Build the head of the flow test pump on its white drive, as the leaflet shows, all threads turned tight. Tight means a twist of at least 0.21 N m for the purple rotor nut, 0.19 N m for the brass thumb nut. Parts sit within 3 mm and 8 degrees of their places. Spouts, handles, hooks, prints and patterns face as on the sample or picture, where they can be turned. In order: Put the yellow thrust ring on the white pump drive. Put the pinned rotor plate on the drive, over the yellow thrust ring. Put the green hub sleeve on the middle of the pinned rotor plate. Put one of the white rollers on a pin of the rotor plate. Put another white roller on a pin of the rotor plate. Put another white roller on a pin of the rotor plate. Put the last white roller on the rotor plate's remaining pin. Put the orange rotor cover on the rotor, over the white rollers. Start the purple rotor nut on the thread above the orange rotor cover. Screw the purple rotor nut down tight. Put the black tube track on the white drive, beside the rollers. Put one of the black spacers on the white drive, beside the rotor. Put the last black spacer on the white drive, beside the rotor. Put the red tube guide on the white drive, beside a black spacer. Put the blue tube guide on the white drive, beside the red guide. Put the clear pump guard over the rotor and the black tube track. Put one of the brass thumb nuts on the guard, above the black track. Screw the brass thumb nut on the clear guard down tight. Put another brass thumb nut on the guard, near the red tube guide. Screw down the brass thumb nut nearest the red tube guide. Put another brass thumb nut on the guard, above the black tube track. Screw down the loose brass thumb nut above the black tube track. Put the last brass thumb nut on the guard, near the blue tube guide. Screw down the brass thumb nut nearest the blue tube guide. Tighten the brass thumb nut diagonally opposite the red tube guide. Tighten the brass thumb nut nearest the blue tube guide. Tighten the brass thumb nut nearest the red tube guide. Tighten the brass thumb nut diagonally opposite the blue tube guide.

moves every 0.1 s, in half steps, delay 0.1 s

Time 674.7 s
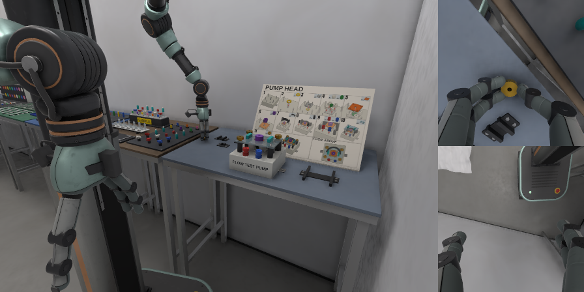C521 R458555314500600500523500597126t500425646i512574647m488574647e382475320 L481584516500600500475500597014t500516645i512484646m488485646e438459512

L501496497
L505482493500498500500
L510470485500492500500
L523468464500480500500
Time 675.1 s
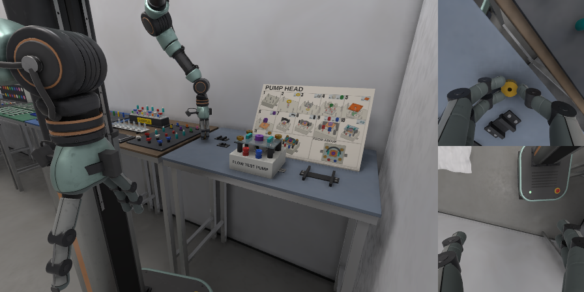C521 R458555314500600500523500597126t500425646i512574647m488574647e382475320 L482581515500600500473500596014t500516645i512484646m488485646e439456514

L535472445500470500500
L540472438500464500500
L543468434500462500500
L542464437500464500500
